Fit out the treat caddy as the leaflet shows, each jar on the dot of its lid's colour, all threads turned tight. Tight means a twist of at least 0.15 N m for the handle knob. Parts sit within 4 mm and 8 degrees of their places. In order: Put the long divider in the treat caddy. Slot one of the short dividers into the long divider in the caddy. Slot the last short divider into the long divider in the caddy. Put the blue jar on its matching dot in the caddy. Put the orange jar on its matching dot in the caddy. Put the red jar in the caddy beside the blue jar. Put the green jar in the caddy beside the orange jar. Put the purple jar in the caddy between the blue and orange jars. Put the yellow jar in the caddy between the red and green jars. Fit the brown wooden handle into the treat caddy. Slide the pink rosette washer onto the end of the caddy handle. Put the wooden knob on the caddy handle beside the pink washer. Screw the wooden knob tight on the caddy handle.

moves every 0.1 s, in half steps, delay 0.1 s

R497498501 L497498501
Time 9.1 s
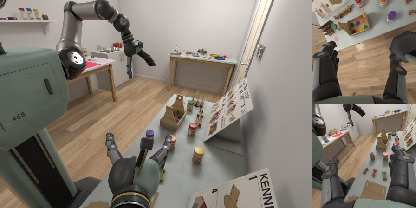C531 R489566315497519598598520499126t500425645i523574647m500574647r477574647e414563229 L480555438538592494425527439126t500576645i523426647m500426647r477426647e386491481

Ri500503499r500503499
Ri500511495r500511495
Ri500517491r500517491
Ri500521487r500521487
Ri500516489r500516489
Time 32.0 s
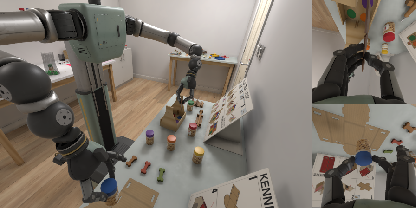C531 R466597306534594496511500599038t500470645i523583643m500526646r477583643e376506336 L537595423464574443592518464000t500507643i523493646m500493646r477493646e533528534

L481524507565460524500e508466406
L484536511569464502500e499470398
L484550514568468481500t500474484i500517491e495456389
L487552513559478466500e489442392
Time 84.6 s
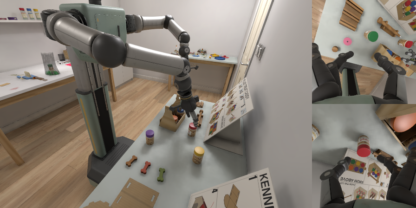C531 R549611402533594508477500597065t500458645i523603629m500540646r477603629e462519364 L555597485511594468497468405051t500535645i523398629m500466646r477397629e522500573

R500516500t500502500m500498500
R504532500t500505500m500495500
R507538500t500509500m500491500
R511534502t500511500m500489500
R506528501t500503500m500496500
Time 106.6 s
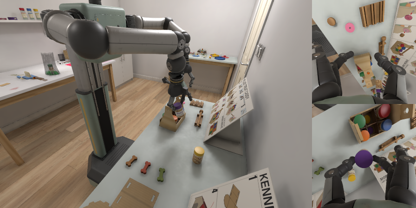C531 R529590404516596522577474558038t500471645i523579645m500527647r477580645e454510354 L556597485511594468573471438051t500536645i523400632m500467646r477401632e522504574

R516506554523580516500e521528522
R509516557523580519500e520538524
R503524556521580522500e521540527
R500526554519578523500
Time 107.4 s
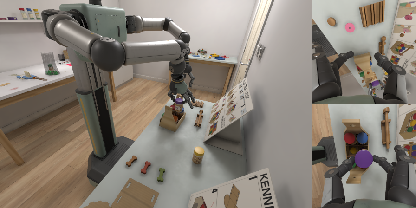C531 R534597427518594529587498451038t500471645i523579645m500527647r477580645e461522364 L556597486511594468573471438051t500536645i523400632m500467646r477401632e522504574

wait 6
R497498498
hold
hold
hold
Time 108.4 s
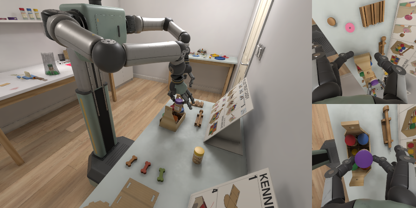C531 R534597427518594530586500449038t500471645i523579645m500527647r477580645e461523364 L556597485511594468573471438051t500536645i523400632m500467646r477401632e522504574

R496512502501500498500
R497530505502500497500
R498544503502500497500
R499548502
R497550501
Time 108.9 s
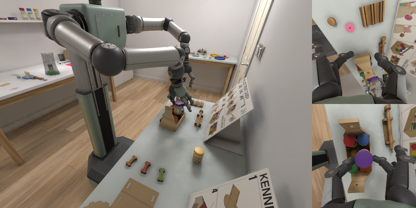C531 R534603428519593530586499449038t500471645i523579645m500527647r477580645e460527365 L556597485511594468573471438051t500536645i523400632m500467646r477401632e522504574

R497550501
R497552498e498524511
R496550500e498522511
R498536499501500498500e500514507
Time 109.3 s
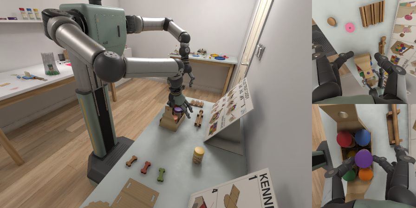C531 R534615428519593531586499449038t500471645i523579645m500527647r477580645e460533367 L556597485511594468573471438051t500536645i523400632m500467646r477401632e522504574

R498522499
hold
R496500500
hold
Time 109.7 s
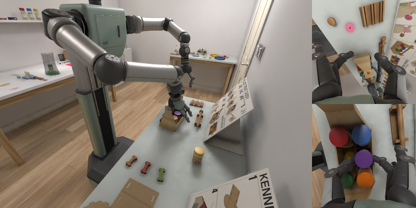C531 R534621428520593531586499449038t500471645i523579645m500527646r477580645e460535367 L556597485511594468573471438051t500536645i523400632m500467646r477401632e522504574

R496500500
Rt500506499i500499500m500491498 L499500497t500498500i500497497m500501500r500496497
Rt500502500m500497500 L515512483503498507500t500499500
R496500500500502500500t500499500i500501500m500501500 L532528468506494513500t500492499i500498499m500512498r500498498
R498500499i500501500 L550544449507490519500t500499500i500497497m500501500r500499499
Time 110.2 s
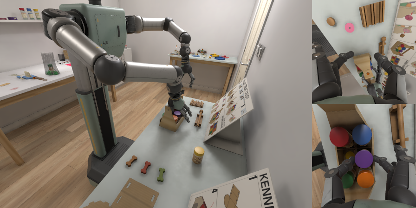C531 R534621428520593531586499449039t500471645i523578645m500528647r477580645e459535367 L557598484509595469574472439050t500535645i523401632m500467646r477399631e523504571

R499498497t500499500 L562554437510486522500t500497500m500504500
R498494499500498500500t500499500m500501500 L567558433510482522500t500500501m500497501r500499499
R498490499t500497500m500503500 L564558434506480520500
R497488501t500492500i500508496m500507500r500508496 L557554441505478515500
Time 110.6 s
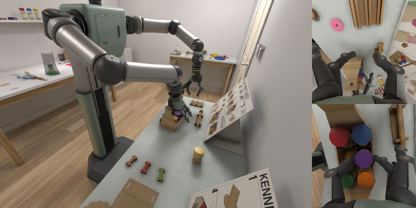C531 R534621428519593531586499448042t500469645i523579645m500529647r477580645e459535367 L570610471496597475583490445042t500532645i523398630m500472646r477398630e534509546

R496480502t500490500i500513492m500509500r500514492 L551548447504478509500
R496458500t500490500i500514492m500509500r500517489 L539534459501482505500
R498434496500498500500i500513491r500513490 L526522473499486502500
R497412482495484497500i500511491 L512510488
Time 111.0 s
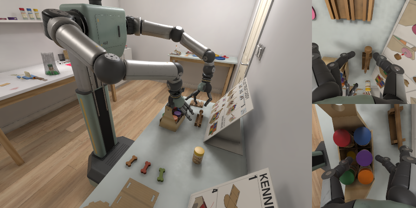C531 R534614428520593531586499449061t500460645i523593637m500538647r477594636e460531365 L582622459489597476591501459044t500532645i523398629m500470646r477398629e535520517

R496400465491466492500i500505496m500502500r500506495
R498402445485448486500i500508493e499424476 L499498502
R500420432480438483500i500507494r500503497e491426476 L497498501
R503448422478434479500i500504496e490440478
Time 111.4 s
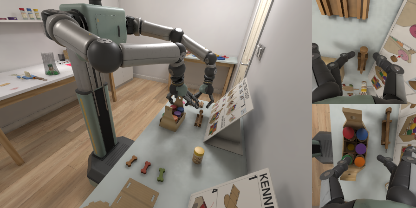C531 R534596421519594529595490471065t500457645i523599633m500541647r477601630e459520361 L583623458490596476592500461044t500532645i523398629m500470646r477398629e534520516

R503480418476432478500r500501499
R505504416471432478500
R508518418471436478500
R509532416469438481500
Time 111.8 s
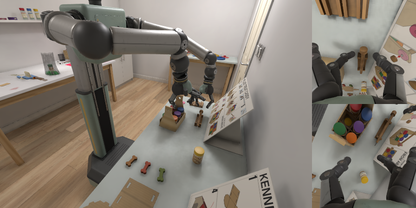C531 R535590403522595521593474524066t500457645i523602629m500541647r477603629e455510355 L583623458490596476592500461044t500532645i523398629m500470646r477398629e534521516

R511538413467438482500
R517546407464438485500e500496500
R521550405462440489500e509496508
R524550407461444490500e513500513
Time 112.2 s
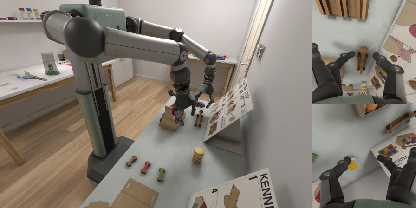C531 R539599383527596509567475570066t500457645i523603629m500541647r477603629e452509353 L583623458490596476592500461044t500532645i523398629m500470646r477398629e534521516

R524552411460448492500
R521542428465460495500
R514528450476474497500
R506514475488486497500
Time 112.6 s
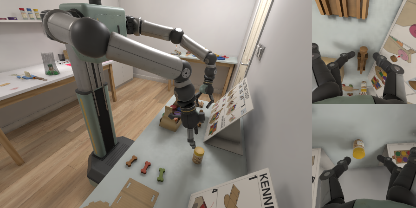C531 R545610363531595493535495594066t500457645i523603629m500541647r477603629e455509355 L583623458490597476592500461044t500532645i523398629m500470646r477398629e534520516

hold
hold
R496498502500500500500
R499498502
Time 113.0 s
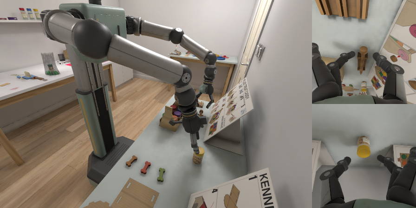C531 R546612360533594490529500596066t500457645i523603629m500541647r477603629e455510356 L583623458490596476592500461044t500532645i523398629m500470646r477398629e534520516

hold
hold
hold
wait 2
R496498502 L493498503
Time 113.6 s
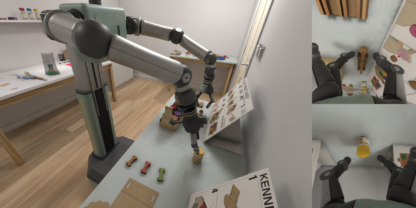C531 R546612360533594490529500596066t500457645i523603629m500541647r477603629e455510356 L583623458490596476592500461044t500532645i523398629m500470646r477398629e534520516

hold
L496498502
hold
hold
L493510493t500498500m500502500
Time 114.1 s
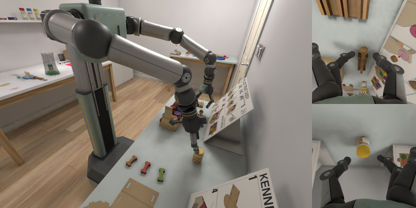C531 R546612360533594490529500596066t500457645i523603629m500541647r477603629e455510356 L583623458490596476592500461044t500532645i523398629m500470646r477398629e534520516

L491522488500502500500t500497499i500500501m500504499r500501501
L489528487t500492498i500504503m500511498r500504503
L492526490t500498500i500501500m500501500r500499500
L493522496t500501500i500499499m500498501
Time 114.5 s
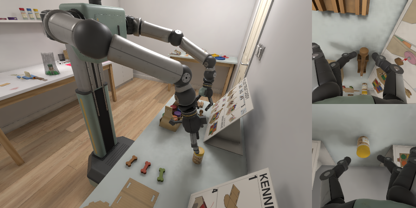C531 R546612360533594490529500596066t500457645i523603629m500541647r477603629e455510356 L582628455489596476592500460033t500528644i523400632m500476645r477400631e533523512

L495514497i500496496m500495501
L496506500
Li500496496
Li500496496
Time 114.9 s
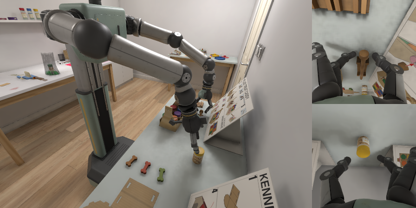C531 R546612360533594490529500596066t500457645i523603629m500541647r477603629e455510356 L582631454490596476592500460040t500530645i523402633m500472646r477397629e532526510

Li500496496
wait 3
R503510499t500503500m500497500 L495500501t500497500m500503500
R505522499t500507500m500493500 L493504500500502500500t500494500m500507500
R507528497t500510500m500490500 Lt500491500m500510500
R509528496t500512500m500488500 Lt500489500m500511500
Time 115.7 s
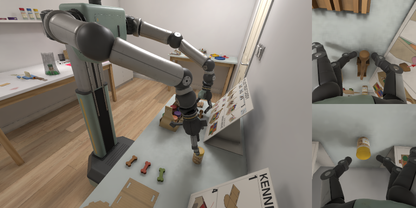C531 R547615360533594490529500596058t500461645i523603629m500537647r477603629e456512357 L581632454489596476591500459032t500526645i523402633m500476646r477397629e532526509

R507524497t500504500i500499501m500494499r500499501 Lt500497500i500496496m500505499r500500501
R504522500t500515497i500496503m500478494r500496504 Lt500488496i500498498m500519492r500504504
R504514500t500502500i500500501m500498500r500501500 Lt500477490i500501501m500534481r500506505
R500508500t500502500m500499501r500501499 Lt500470484i500503503m500542473r500508506
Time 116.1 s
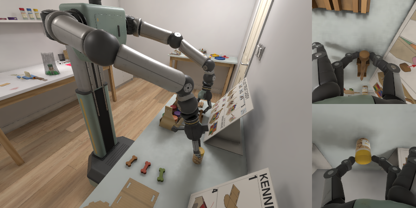C531 R549621359533594490529500596038t500470645i523601630m500525645r477601630e459516360 L581632454489596476591500459020t500521645i523403634m500483646r477399631e532527509

Rt500511498i500498502m500486497r500499501 Li500505503r500507505
Rt500518495i500494505m500473490r500495504 Lt500470485i500505504m500542474r500507505
Rt500518495i500494505r500493506 Lt500471485i500506504r500507504
Rt500516496i500494505m500478493r500493506 Li500507504r500507504
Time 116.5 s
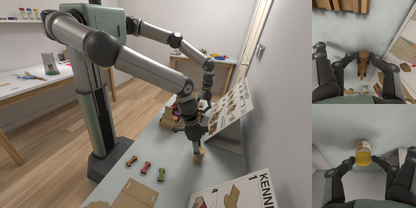C531 R549621359533594490529500596037t500471645i523597634m500525646r477597634e459517361 L581632454489596476591500459018t500519644i523409638m500483645r477409638e532527509

Rt500513497i500494505m500482495r500494505 Li500504503r500507504
Rt500511498i500493505m500485496r500494504 Li500504503r500507504
Rt500509498i500493505m500487496
Rt500508498i500496503m500488497r500498502 Li500499499r500506503
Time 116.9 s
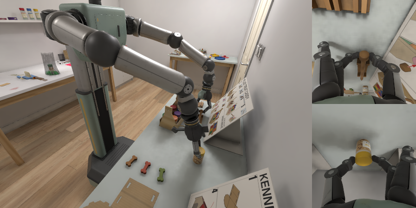C531 R549621359533594490529500596037t500471645i523591639m500525646r477590639e459517361 L581632454489596476591500459018t500519644i523413641m500483645r477416642e532527509

Rt500507499i500496502m500490498r500496502
Rt500506499i500499500m500491498r500497502
Rr500501500
Rt500506499i500498501m500492498
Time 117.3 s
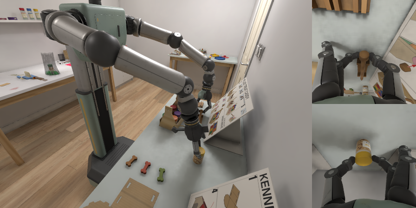C531 R549621359533594490529500596038t500470645i523587641m500526646r477584643e459517361 L581632454489596476591500459018t500519644i523416643m500483645r477421644e532527509

Rt500505499i500496502r500506496
Ri500497502r500502498 Lr500502501
hold
Rr500499500
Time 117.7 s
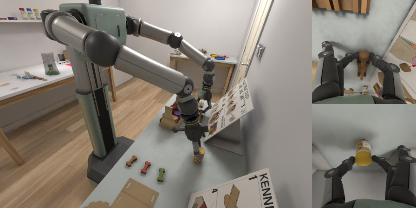C531 R549621359533594490529500596038t500470645i523584642m500526646r477589640e459517361 L581632454489596476591500459018t500519644i523416643m500483645r477422645e532527509

Ri500500499r500497502
Ri500501499r500495502
Ri500500499r500496502
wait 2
L495496501499500502500
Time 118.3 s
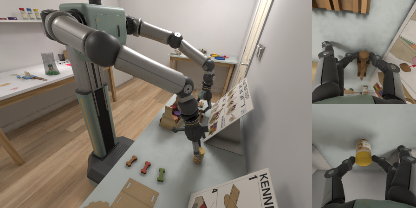C531 R549621359533594490529500596038t500470645i523584642m500526646r477584642e459517361 L581632454489596476591500459018t500519644i523416643m500483645r477423645e532527509

L495492501
L496490502498498499500
L496486502
L496484502500500500500
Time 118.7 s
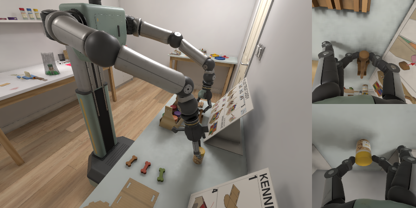C531 R549621359533594490529500596038t500470645i523584642m500526646r477584642e459517361 L581631454489596475592500460018t500519644i523416643m500483645r477423645e532526510

L496482502
L496482502
L497482501
L496488500
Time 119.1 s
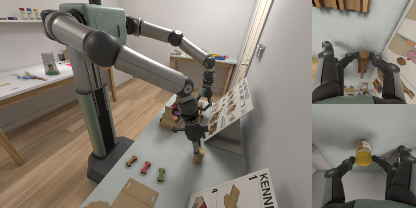C531 R549621359533594490529500596038t500470645i523584642m500526646r477584642e459517361 L581627454489596475592500460018t500519644i523416643m500483645r477423645e533524512

hold
hold
hold
R497476501 L494486510
R496452507500498500500 L493474524498498499500
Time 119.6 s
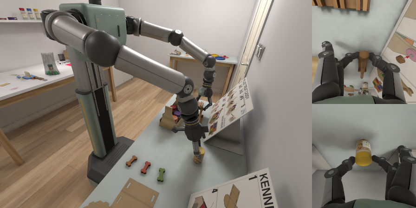C531 R549621359533594490529500596038t500470645i523584642m500526646r477584642e459517361 L581627454489596475592500460018t500519644i523416643m500483645r477423645e533523513

R491432541500492500500 L488460551499494497500
R483428581500486500500e499450495 L481454577501492494500
R480436605500480500500e506458501 L477452591502492489500
R476452612500478500500e509474508 L478452594502494485500e492464612
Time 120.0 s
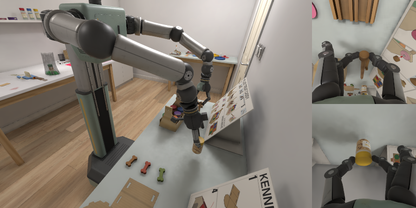C531 R548609368533594492523500597038t500470645i523584642m500526646r477584642e457508358 L579619464493597475593498463018t500519644i523416643m500483645r477423645e535517531

R475464614500476500500 L477454591506494483500
R475468614501476498500 L476452589510494480500
R469474615502474497500 L473456589512496477500
R464476616502474497500e518484520 L475454588513498475500
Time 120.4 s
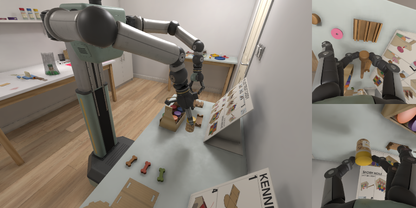C531 R543600393535594498506500600038t500470645i523584642m500526646r477584642e459503359 L575609485507598480594486468018t500519644i523416643m500483645r477423645e531509556

R457480612501474498500 L473454589516500474500e462478573
R449484607500474500500 L475456588517500475500
R443492601499476502500 L481462570515500479500
R440504594500476504500 L484476549511500486500
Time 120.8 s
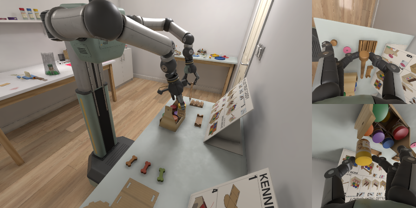C531 R532596421536593506483500599038t500470645i523584642m500526646r477584642e464499365 L570599507529595492589470466018t500519644i523416643m500483645r477423645e519504577

R452506574501480503500 L493486524507500493500
R464508548499488502500 L497496505
R481504523499494502500 L497498498
hold
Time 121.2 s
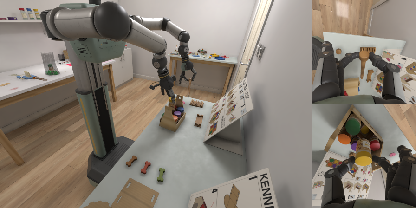C531 R523597435533594509472501596038t500470645i523584642m500526646r477584642e467500368 L569597512534594496588467465018t500519644i523416643m500483645r477423645e518504579

hold
R496496500
hold
hold
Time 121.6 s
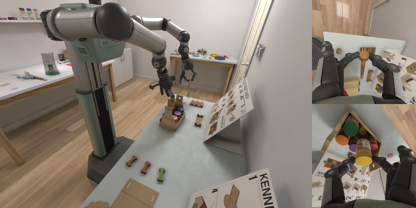C531 R523597436533594509471501596038t500470645i523584642m500526646r477584642e467500369 L569597512533594496588467465018t500519644i523416643m500483645r477423645e518504579

hold
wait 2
R498500496 L499498497
hold
L497496498
